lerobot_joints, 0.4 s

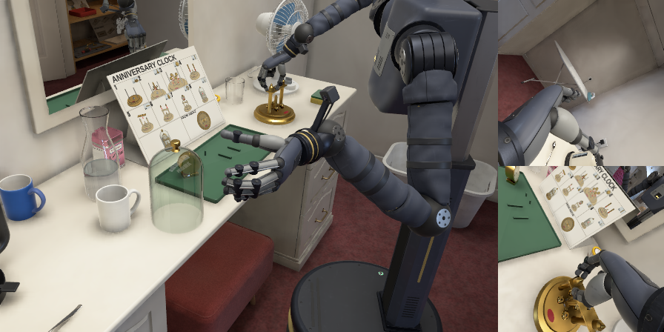R joints 37 97 -69 117 58 -24 31, 409 -432 135, 0 0 -100, 98 17 0, 24, tips 15 27 124, 24 66 125, 7 66 125, -10 41 66, -22 39 60. L joints -10 25 33 130 -20 -53 138, 446 562 389, 97 20 12, 19 -98 10, 96, tips 15 12 123, 21 -106 124, 4 -106 125, -13 -107 122, -28 -104 102. Torso joints 737. Camera 372 1229 762, 5 -86 -51, -99 -9 5
{"right_j1.pos": 36.7, "right_j2.pos": 97.4, "right_j3.pos": -69.4, "right_j4.pos": 117.5, "right_j5.pos": 57.8, "right_j6.pos": -24.1, "right_j7.pos": 31.4, "right_grip.pos": 25, "right_thumb_x.pos": 14.6, "right_thumb_y.pos": 27.1, "right_thumb_z.pos": 124.1, "right_index_x.pos": 24.1, "right_index_y.pos": 66.5, "right_index_z.pos": 125.3, "right_middle_x.pos": 6.6, "right_middle_y.pos": 66.5, "right_middle_z.pos": 124.7, "right_ring_x.pos": -9.7, "right_ring_y.pos": 40.7, "right_ring_z.pos": 65.6, "right_little_x.pos": -21.7, "right_little_y.pos": 38.9, "right_little_z.pos": 59.7, "left_j1.pos": -10.2, "left_j2.pos": 24.5, "left_j3.pos": 33.2, "left_j4.pos": 130.3, "left_j5.pos": -19.9, "left_j6.pos": -52.6, "left_j7.pos": 137.8, "left_grip.pos": 100, "left_thumb_x.pos": 15.0, "left_thumb_y.pos": 12.0, "left_thumb_z.pos": 123.1, "left_index_x.pos": 21.1, "left_index_y.pos": -105.7, "left_index_z.pos": 124.2, "left_middle_x.pos": 4.0, "left_middle_y.pos": -106.2, "left_middle_z.pos": 125.3, "left_ring_x.pos": -12.6, "left_ring_y.pos": -106.9, "left_ring_z.pos": 121.5, "left_little_x.pos": -28.2, "left_little_y.pos": -104.4, "left_little_z.pos": 102.2, "t1.pos": 736.8}

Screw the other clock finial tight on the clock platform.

{"right_j1.pos": 36.7, "right_j2.pos": 97.4, "right_j3.pos": -69.5, "right_j4.pos": 117.5, "right_j5.pos": 57.7, "right_j6.pos": -24.1, "right_j7.pos": 31.7, "right_grip.pos": 15, "right_thumb_x.pos": 14.7, "right_thumb_y.pos": 32.7, "right_thumb_z.pos": 124.1, "right_index_x.pos": 24.1, "right_index_y.pos": 59.4, "right_index_z.pos": 125.4, "right_middle_x.pos": 6.6, "right_middle_y.pos": 61.1, "right_middle_z.pos": 124.7, "right_ring_x.pos": -9.7, "right_ring_y.pos": 40.7, "right_ring_z.pos": 65.8, "right_little_x.pos": -21.6, "right_little_y.pos": 38.9, "right_little_z.pos": 59.7, "left_j1.pos": -10.2, "left_j2.pos": 24.6, "left_j3.pos": 33.2, "left_j4.pos": 130.3, "left_j5.pos": -19.9, "left_j6.pos": -52.7, "left_j7.pos": 137.8, "left_grip.pos": 100, "left_thumb_x.pos": 15.0, "left_thumb_y.pos": 12.0, "left_thumb_z.pos": 123.1, "left_index_x.pos": 21.1, "left_index_y.pos": -105.6, "left_index_z.pos": 124.2, "left_middle_x.pos": 4.0, "left_middle_y.pos": -106.2, "left_middle_z.pos": 125.3, "left_ring_x.pos": -12.6, "left_ring_y.pos": -106.9, "left_ring_z.pos": 121.5, "left_little_x.pos": -28.2, "left_little_y.pos": -104.4, "left_little_z.pos": 102.2, "t1.pos": 736.7}
